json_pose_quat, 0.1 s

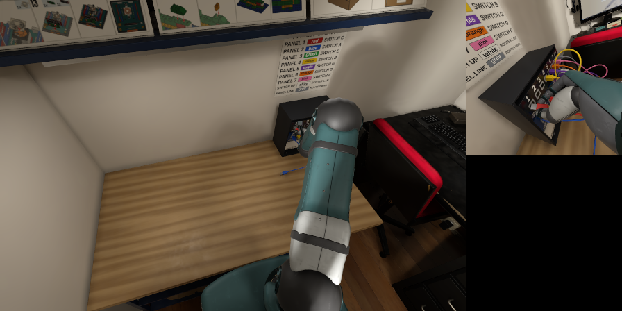R 689 -345 1022, 86 16 -48, 11 -99 -13, 1, tips 10 34 124, 17 55 125, 7 45 63. Base. Head -15 49. Camera 16 153 1725, 64 -17 -75, -26 -97 0
{"arm": {"position": [0.689, -0.345, 1.022], "rotation": [0.085, -0.860, -0.014, -0.504], "gripper": 0.001, "thumb": [0.010, 0.034, 0.124], "index": [0.017, 0.055, 0.125], "middle": [0.007, 0.045, 0.063]}, "base": [0.000, 0.000, 0.000], "head": [-0.258, 0.850]}

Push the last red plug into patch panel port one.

{"arm": {"position": [0.686, -0.349, 1.021], "rotation": [0.082, -0.860, -0.010, -0.504], "gripper": 0.000, "thumb": [0.014, 0.039, 0.123], "index": [0.017, 0.050, 0.124], "middle": [0.007, 0.045, 0.062]}}
